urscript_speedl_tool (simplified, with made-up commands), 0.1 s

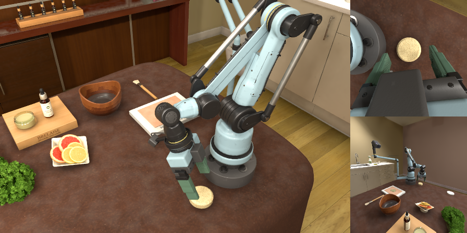R 66 628 525, 37 91 -15, -37 0 -93, 83. Camera 702, 1 62 79, 100 -1 0

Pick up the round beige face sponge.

speedl(in_tool([0.000, 0.000, 0.000, 0.00, 0.00, 0.00]), a=5)
rq_move(30)
